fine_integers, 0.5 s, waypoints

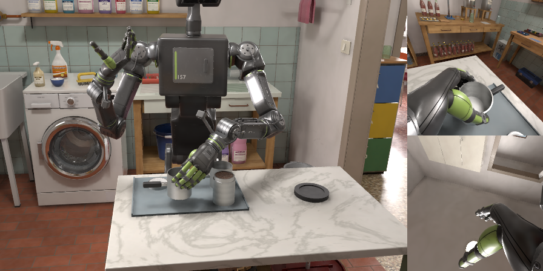R 458 -247 530, 48 -15 86, -19 94 27, 96, tips 15 -12 123, 21 106 124, 4 106 125, -13 107 122, -28 104 102. L 548 -38 114, -9 -70 -71, -99 13 0, 75, tips 15 -2 126, 21 -91 126, 4 -93 125, -13 -91 121, -28 -92 108. Base. Camera 1749 23 683, -94 1 -34, 1 100 2
45819,-24697,52962,2250,4787,2537,9600,1499,-1207,12306,2110,10568,12423,395,10635,12531,-1254,10673,12161,-2816,10439,10221,54790,-3827,11400,16312,-18472,6742,7523,1528,-209,12574,2091,-9148,12591,357,-9315,12522,-1294,-9069,12143,-2807,-9153,10834,0,0,0

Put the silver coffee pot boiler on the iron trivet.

48795,-27721,49962,6424,7362,6654,9600,1492,-1200,12307,2112,10562,12425,393,10631,12533,-1256,10666,12164,-2816,10434,10224,62855,4107,11400,19648,-15997,8010,6100,1565,-3332,12438,2018,-7219,12588,407,-8178,12422,-1266,-8584,12152,-2756,-9241,10827,-47,-71,-2
